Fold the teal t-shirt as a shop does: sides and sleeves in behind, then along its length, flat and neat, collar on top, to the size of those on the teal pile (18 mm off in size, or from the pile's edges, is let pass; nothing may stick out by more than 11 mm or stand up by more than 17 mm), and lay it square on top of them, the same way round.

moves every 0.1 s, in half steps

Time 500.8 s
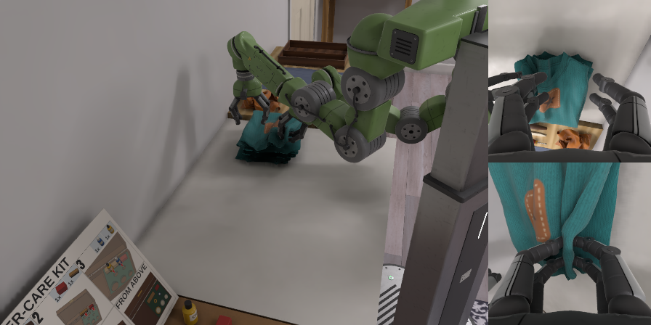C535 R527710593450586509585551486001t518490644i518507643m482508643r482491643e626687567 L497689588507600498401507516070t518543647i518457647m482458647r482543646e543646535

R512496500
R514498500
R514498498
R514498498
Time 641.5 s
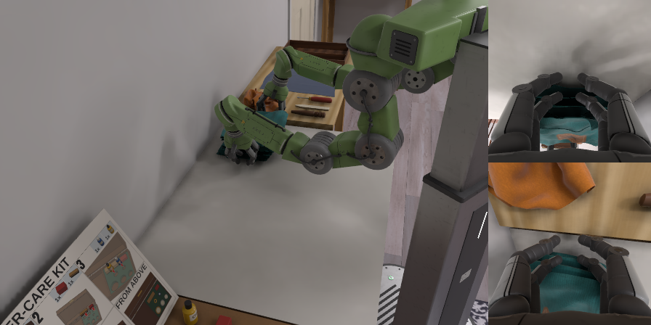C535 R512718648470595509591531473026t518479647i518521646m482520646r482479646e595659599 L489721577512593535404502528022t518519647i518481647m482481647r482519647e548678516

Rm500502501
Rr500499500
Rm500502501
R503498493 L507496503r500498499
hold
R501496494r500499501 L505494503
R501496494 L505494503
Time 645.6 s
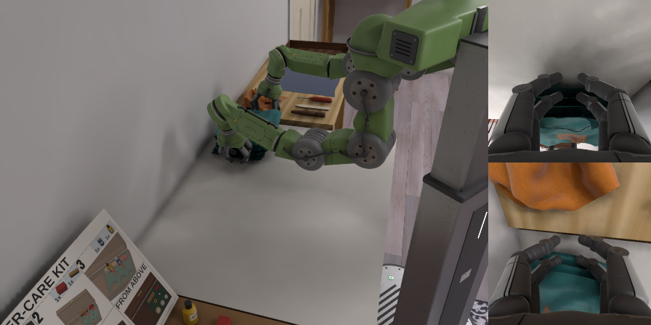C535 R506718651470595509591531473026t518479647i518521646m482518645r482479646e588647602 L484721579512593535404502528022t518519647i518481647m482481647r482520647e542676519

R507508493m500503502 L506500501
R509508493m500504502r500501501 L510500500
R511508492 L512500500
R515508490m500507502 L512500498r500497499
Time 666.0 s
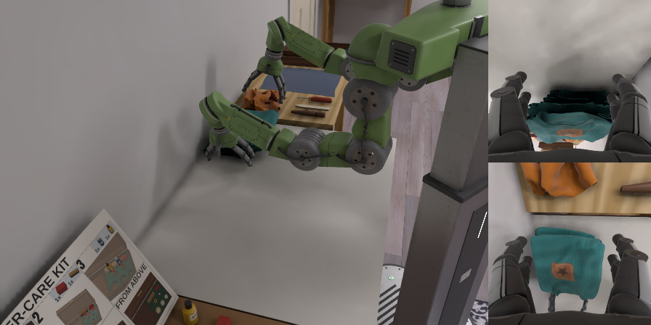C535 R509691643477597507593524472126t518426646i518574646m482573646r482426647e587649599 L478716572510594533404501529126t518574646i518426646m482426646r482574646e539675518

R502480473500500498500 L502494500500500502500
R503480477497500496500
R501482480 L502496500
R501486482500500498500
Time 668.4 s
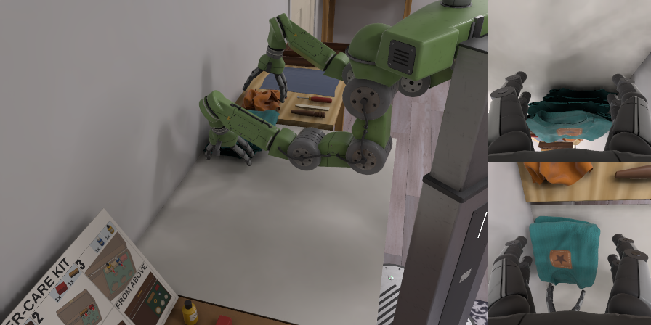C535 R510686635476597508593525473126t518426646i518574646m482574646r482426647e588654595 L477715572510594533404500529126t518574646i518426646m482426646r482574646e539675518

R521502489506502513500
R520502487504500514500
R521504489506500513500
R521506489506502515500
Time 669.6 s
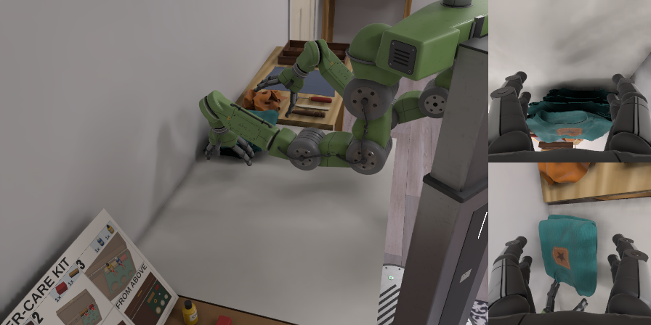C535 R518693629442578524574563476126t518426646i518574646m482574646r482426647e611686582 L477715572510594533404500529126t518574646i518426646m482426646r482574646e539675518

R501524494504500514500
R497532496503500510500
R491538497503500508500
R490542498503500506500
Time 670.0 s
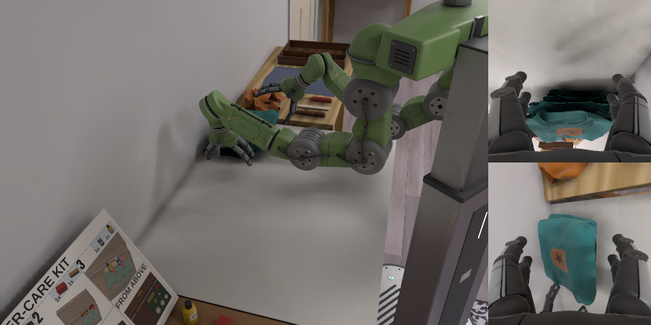C535 R516700628436572527569569478126t518426646i518574646m482574646r482426647e616692579 L477715572510594533404500529126t518574646i518426646m482426646r482574646e539675518

R488538500503502504500
R488532502503502504500
R488522502501500504500
R488512502
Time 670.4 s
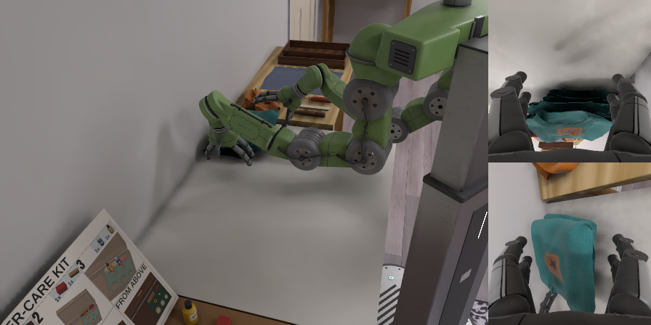C535 R513707628434570528567571479126t518426646i518574646m482574646r482426647e617694578 L477715572510594533404500529126t518574646i518426646m482426646r482574646e539675518

R488508502
R488504502
R490502503
R492500503
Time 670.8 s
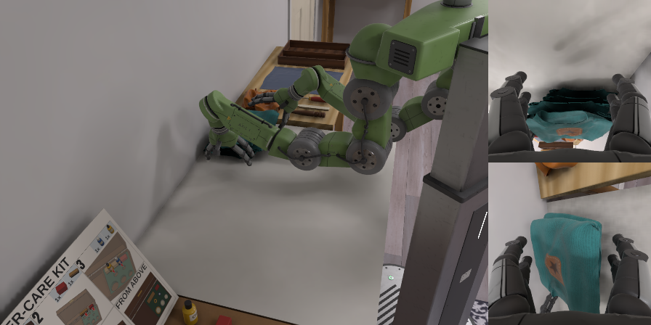C535 R510709629434570528567571479126t518426646i518574646m482574646r482426647e615693578 L477715572510594533404500529126t518574646i518426646m482426646r482574646e539675518

hold
hold
hold
R502498500
R498498500
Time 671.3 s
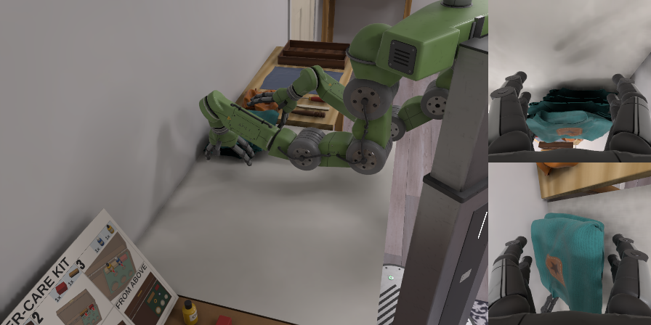C535 R509709629434570528567571479126t518426646i518574646m482574646r482426647e615692578 L477715572510594533404500529126t518574646i518426646m482426646r482574646e539675518

R496500501
R496500501
R496498503
R494496503
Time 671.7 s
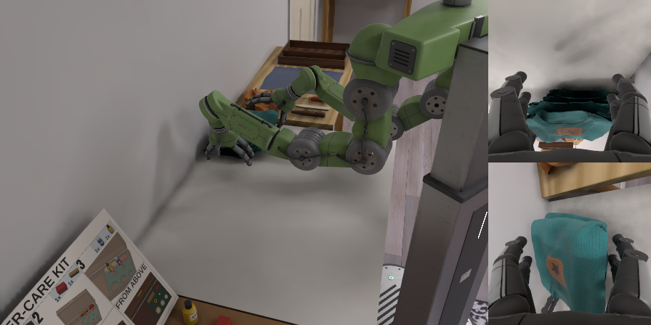C535 R508709630434570528567571478126t518426646i518574646m482574646r482426647e613692579 L477715572510594533404500529126t518574646i518426646m482426646r482574646e539675518

R492498503
R492498501
R494498501
R492498503m500499501
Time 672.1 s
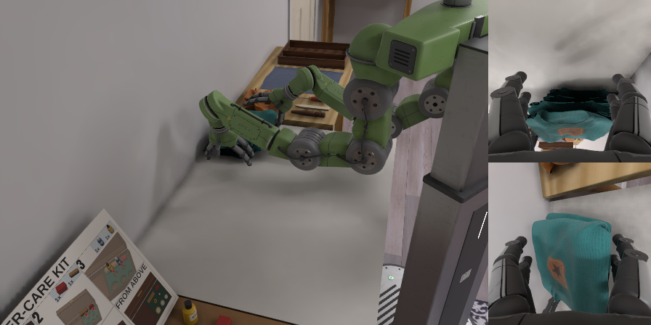C535 R506709630434570528567571479126t518426646i518574646m482575646r482426647e612691580 L477715572510594533404500529126t518574646i518426646m482426646r482574646e539675518

R492498503
R492498501
R494500501
R494498503
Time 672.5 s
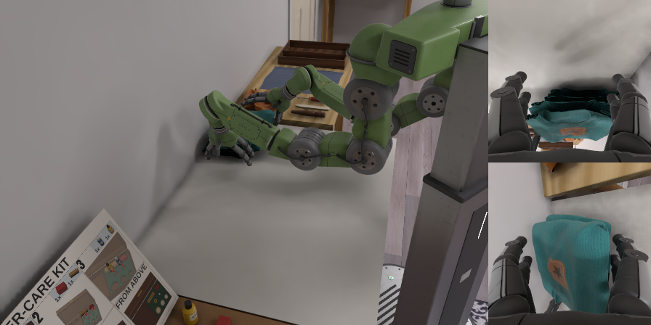C535 R504709631434570528567571479126t518426646i518574646m482576646r482426647e610690580 L477715572510594533404500529126t518574646i518426646m482426646r482574646e539675518

R494498503m500497501
R496498501
hold
R502498500m500497501
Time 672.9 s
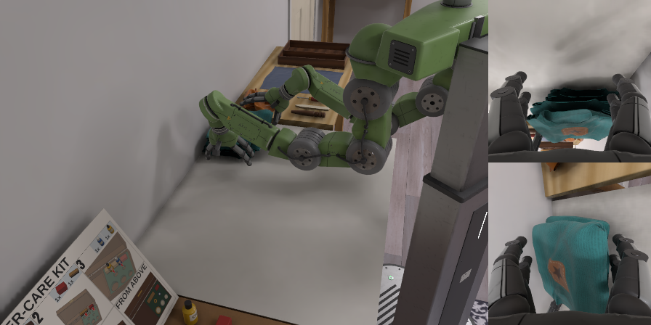C535 R502709631434570528567571479126t518426646i518574646m482574646r482426647e609689581 L477715572510594533404500529126t518574646i518426646m482426646r482574646e539675518

R502498500
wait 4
R500498500m500498501
hold
Rm500498502
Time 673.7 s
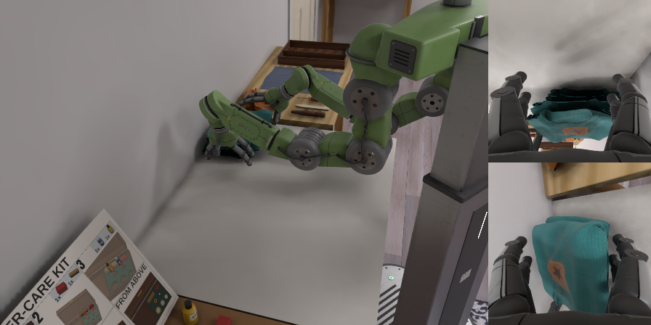C535 R502709631434570528567571479126t518426646i518574646m482574646r482426647e609689581 L477715572510594533404500529126t518574646i518426646m482426646r482574646e539675518

Rm500497502
hold
hold
R508498497
R515496494
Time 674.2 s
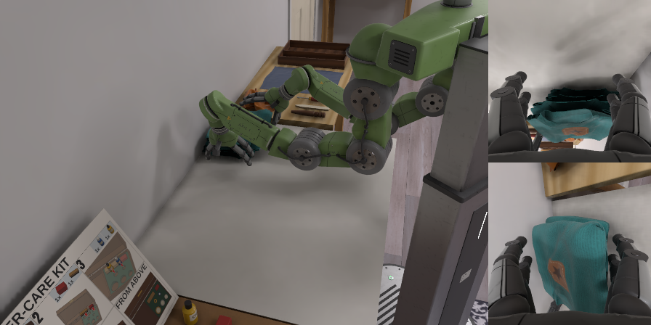C535 R502709631434570528567571479126t518426646i518574646m482573648r482426647e609689580 L477715572510594533404500529126t518574646i518426646m482426646r482574646e539675518

R521496491m500499500
R523498490m500501499
R523496490502500502500m500502498
R523496488m500502499
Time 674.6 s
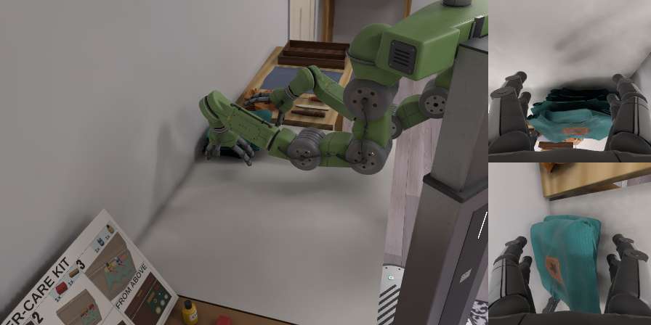C535 R507708629434569528566572479126t518426646i518574646m482572647r482426647e613692579 L477715572510594533404500529126t518574646i518426646m482426646r482574646e539675518

R518498485
R514496486
R509494480
R504490473498500502500
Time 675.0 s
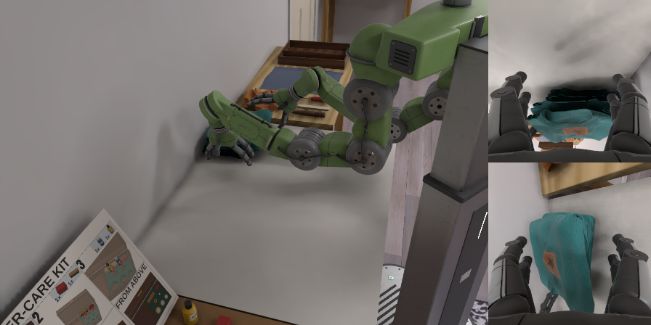C535 R509708626434569529566572479126t518426646i518574646m482574647r482426647e616693577 L477715572510594533404500529126t518574646i518426646m482426646r482574646e539675518

R501490464
R500490458500498502500
R497490452
R494490448
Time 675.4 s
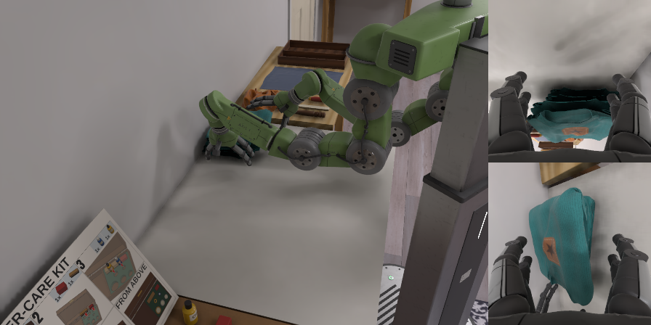C535 R509706617433568528565573480126t518426646i518574646m482574647r482426647e617694573 L477715572510594533404500529126t518574646i518426646m482426646r482574646e539675518

R492488449
R492490451498498502500
R493492455
R494494460
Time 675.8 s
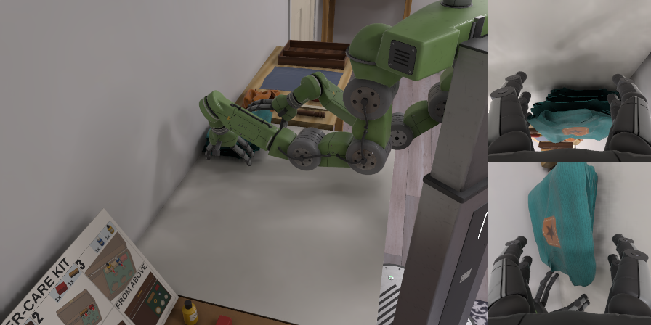C535 R507704606432568527565573480126t518426646i518574646m482574647r482426647e616695569 L477715572510594533404500529126t518574646i518426646m482426646r482574646e539675518

R493494469
R492496477
R491498481
R491498483
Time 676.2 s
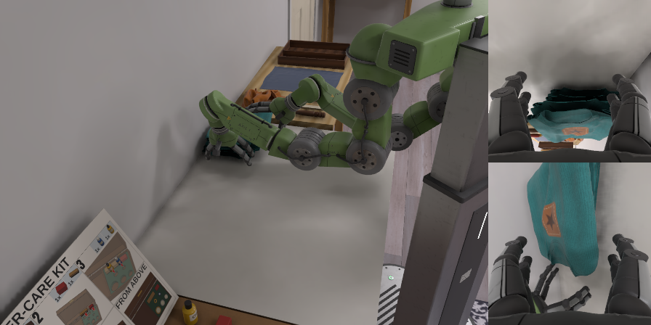C535 R504703600432568527565573480126t518426646i518574646m482574647r482426647e615694567 L477715572510594533404500529126t518574646i518426646m482426646r482574646e539675518

R490496487
R491498491
R493498493
R493498493
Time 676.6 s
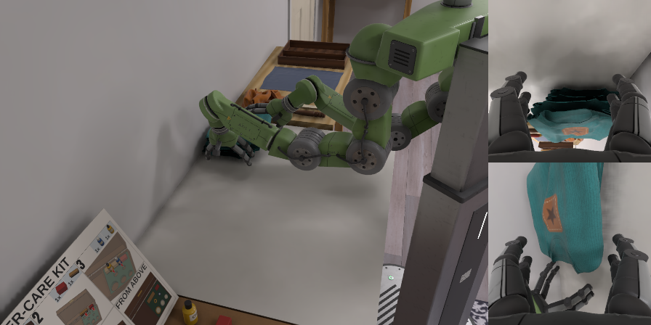C535 R502703598432568527565573480126t518426646i518574646m482574647r482426647e613693567 L477715572510594533404500529126t518574646i518426646m482426646r482574646e539675518

R493498497
R494498501
R494498503
R494498503
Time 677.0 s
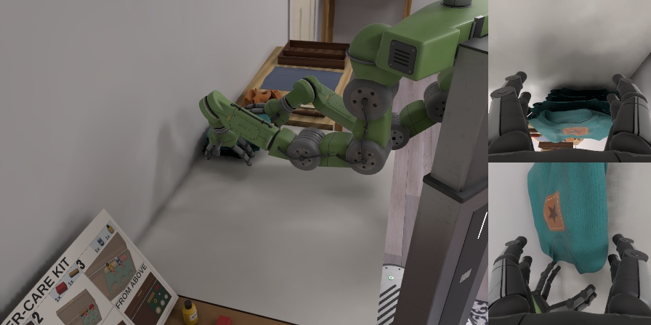C535 R500703598432568527565573480126t518426646i518574646m482574647r482426647e612693567 L477715572510594533404500529126t518574646i518426646m482426646r482574646e539675518

R494498501
R494496501
R494498503
R494498503m500499500
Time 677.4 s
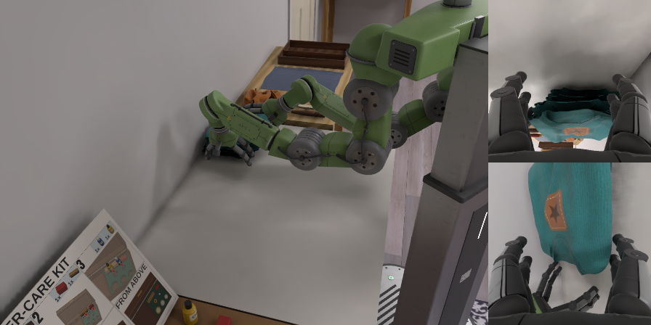C535 R498703598432568527565573480126t518426646i518574646m482575647r482426647e610692567 L477715572510594533404500529126t518574646i518426646m482426646r482574646e539675518

R494498503
R494498503
R494498501
R494498501
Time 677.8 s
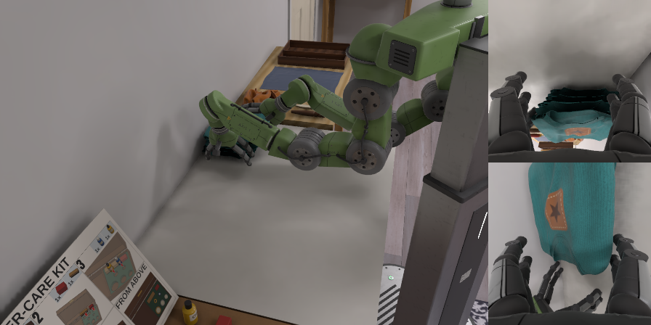C535 R496703599432568527565573479126t518426646i518574646m482575646r482426647e609691567 L477715572510594533404500529126t518574646i518426646m482426646r482574646e539675518

R494498501m500498501
R494498503
hold
Rm500498501
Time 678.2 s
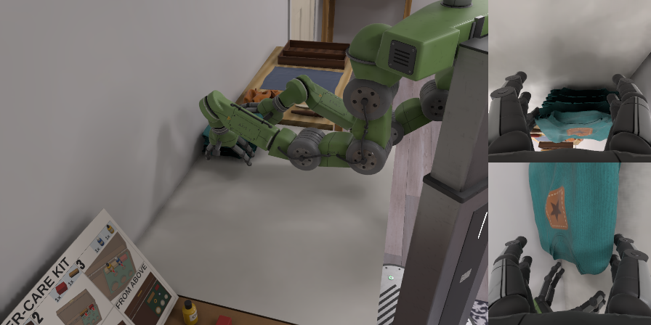C535 R495703599432568527565573480126t518426646i518574646m482574647r482426647e607690568 L477715572510594533404500529126t518574646i518426646m482426646r482574646e539675518

hold
Rm500498501
hold
R506498499
R510498497m500497500
R514498496m500499500
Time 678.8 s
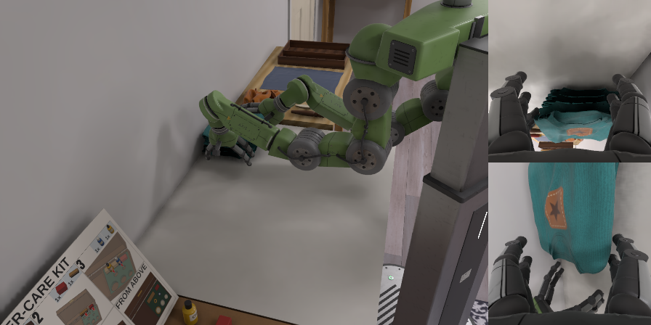C535 R496703599432568527565573480126t518426646i518574646m482572647r482426647e608690568 L477715572510594533404500529126t518574646i518426646m482426646r482574646e539675518

R514498496m500501499 L502498500
R514496496
R514496496 L502500500
R514496496m500501500
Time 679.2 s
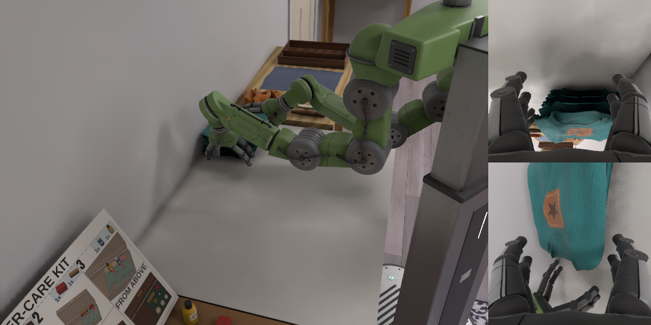C535 R498703598432568527565573480126t518426646i518574646m482573646r482426647e610692567 L477716572510594533404500529126t518574646i518426646m482426646r482574646e539675518

R512496498 Lt500496500i500504500m500503500r500496500
R512494498 L502498500t500490500i500509500m500509500r500490500
R512494498500498498500 L502500500t500487500i500513500m500512500r500487500
R510490502497498496500 Lt500489500i500512500m500512500r500488500
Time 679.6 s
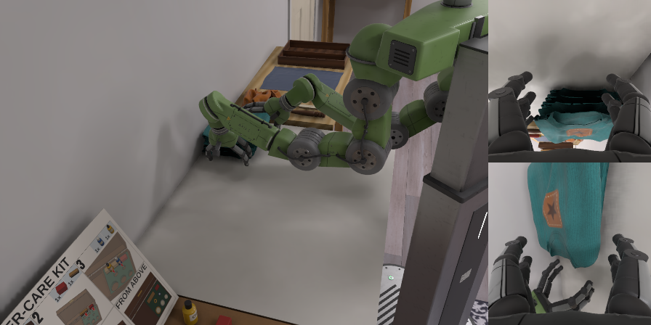C535 R500702598432569526566573480126t518426646i518574646m482574646r482426647e611692567 L477716572510594533404500529109t518562646i518437647m482436647r482562646e539675518

R509486509497500494500 L502500502t500493500i500512500m500511500r500488500
R513480516497500494500 Lt500495500i500512500m500512500r500487500
R515474522497500494500 L502500500498500500500t500496500i500512500m500512500r500487500
R516472528497500492500 L502500500t500495500i500512500m500511500r500488500
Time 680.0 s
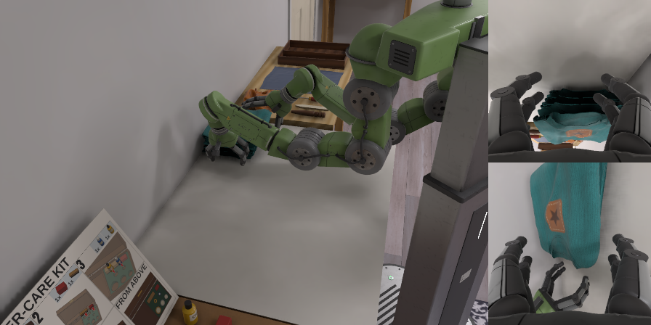C535 R503698602435572524569569478126t518426646i518574646m482574646r482426647e609690569 L477716573510594533404500529088t518555646i518451646m482450647r482548646e538675519

R517470532497498492500 L502500502t500493500i500512500m500512500r500488500
R518470538499498494500 L502500502t500492500i500512500m500512500r500488500
R518474542497500492500t500503500i500496500m500497500r500503500 L502500502t500491500i500512500m500512500r500488500
R517478542497500492500t500509500i500491500m500491500r500509500 L502500502t500490500i500512500m500512500r500488500
